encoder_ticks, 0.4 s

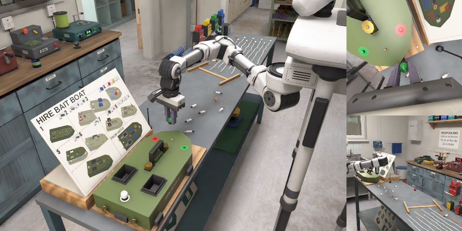R joints 38 102 -81 119 -76 93 6, 624 162 130, 1 -1 -100, 97 -25 1, 21. Torso joints 631. Base. Camera 164 1028 790, 39 -74 -55, -89 -45 -2
2478,3206,1128,3398,1186,3102,2119,21,631,0,0,2048

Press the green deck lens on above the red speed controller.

2364,3230,1126,3479,1211,3060,2316,0,631,0,0,2048
